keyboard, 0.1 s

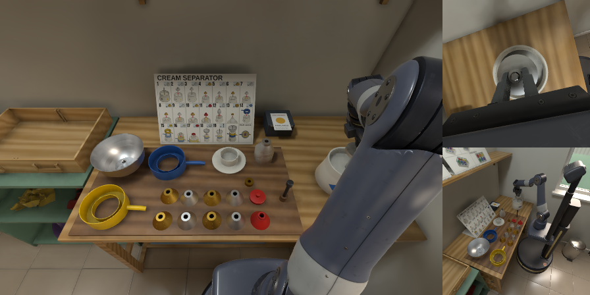R 448 481 436, 42 91 -1, 0 -1 -100, 24. Base. Head 0 48. Camera 680, 0 74 67, 100 0 0

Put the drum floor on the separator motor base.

> f15 x8
